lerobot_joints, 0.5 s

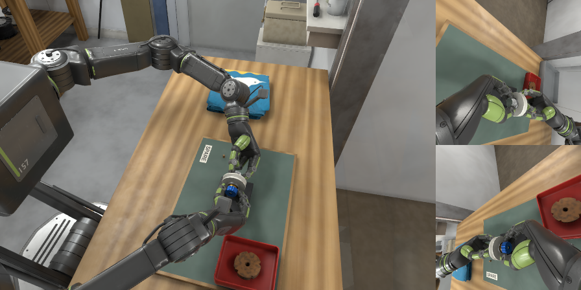R joints 76 29 -71 79 -82 47 -93, 591 34 95, -18 95 -24, 80 0 -60, 28, tips 15 26 124, 24 69 125, 6 70 126, -10 41 58, -22 40 53. L joints 84 44 -84 76 127 -49 71, 593 95 95, -16 -97 -17, -70 0 71, 15, tips 14 -32 124, 23 -62 125, 7 -63 125, -10 -43 56, -22 -42 51. Torso joints 239. Base. Camera 664 -398 742, -16 65 -74, 97 25 1
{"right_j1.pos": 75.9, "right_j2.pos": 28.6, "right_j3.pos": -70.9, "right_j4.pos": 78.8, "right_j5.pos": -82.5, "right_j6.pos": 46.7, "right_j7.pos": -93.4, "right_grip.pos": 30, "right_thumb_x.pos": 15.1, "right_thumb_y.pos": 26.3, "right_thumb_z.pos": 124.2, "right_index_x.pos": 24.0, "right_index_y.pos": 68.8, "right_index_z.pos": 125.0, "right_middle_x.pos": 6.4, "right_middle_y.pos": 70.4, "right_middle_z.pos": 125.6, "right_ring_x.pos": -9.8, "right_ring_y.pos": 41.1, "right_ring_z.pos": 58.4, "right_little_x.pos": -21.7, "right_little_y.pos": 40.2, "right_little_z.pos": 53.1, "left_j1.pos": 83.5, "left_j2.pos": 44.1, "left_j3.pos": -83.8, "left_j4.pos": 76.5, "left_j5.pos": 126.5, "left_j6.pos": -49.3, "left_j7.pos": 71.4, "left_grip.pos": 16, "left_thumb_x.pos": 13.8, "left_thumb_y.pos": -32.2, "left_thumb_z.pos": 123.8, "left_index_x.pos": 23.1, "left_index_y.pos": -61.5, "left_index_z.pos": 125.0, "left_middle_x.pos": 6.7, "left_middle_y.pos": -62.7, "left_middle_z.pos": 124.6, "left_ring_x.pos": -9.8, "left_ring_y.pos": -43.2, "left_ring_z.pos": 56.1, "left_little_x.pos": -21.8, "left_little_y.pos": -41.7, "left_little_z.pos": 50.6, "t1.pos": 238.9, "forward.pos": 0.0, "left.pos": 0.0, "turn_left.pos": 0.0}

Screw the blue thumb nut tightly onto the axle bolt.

{"right_j1.pos": 78.3, "right_j2.pos": 24.0, "right_j3.pos": -70.0, "right_j4.pos": 67.8, "right_j5.pos": -72.4, "right_j6.pos": 59.6, "right_j7.pos": -90.8, "right_grip.pos": 7, "right_thumb_x.pos": 15.8, "right_thumb_y.pos": 39.3, "right_thumb_z.pos": 121.6, "right_index_x.pos": 23.1, "right_index_y.pos": 62.7, "right_index_z.pos": 124.2, "right_middle_x.pos": 6.4, "right_middle_y.pos": 62.9, "right_middle_z.pos": 123.5, "right_ring_x.pos": -9.8, "right_ring_y.pos": 40.4, "right_ring_z.pos": 63.9, "right_little_x.pos": -21.2, "right_little_y.pos": 39.4, "right_little_z.pos": 58.1, "left_j1.pos": 80.2, "left_j2.pos": 48.0, "left_j3.pos": -82.2, "left_j4.pos": 84.2, "left_j5.pos": 122.7, "left_j6.pos": -36.5, "left_j7.pos": 62.0, "left_grip.pos": 0, "left_thumb_x.pos": 15.8, "left_thumb_y.pos": -48.2, "left_thumb_z.pos": 118.8, "left_index_x.pos": 21.5, "left_index_y.pos": -54.1, "left_index_z.pos": 121.7, "left_middle_x.pos": 6.3, "left_middle_y.pos": -53.1, "left_middle_z.pos": 120.4, "left_ring_x.pos": -10.0, "left_ring_y.pos": -43.0, "left_ring_z.pos": 56.0, "left_little_x.pos": -21.3, "left_little_y.pos": -41.3, "left_little_z.pos": 50.8, "t1.pos": 238.0, "forward.pos": 0.0, "left.pos": -0.1, "turn_left.pos": 0.0}
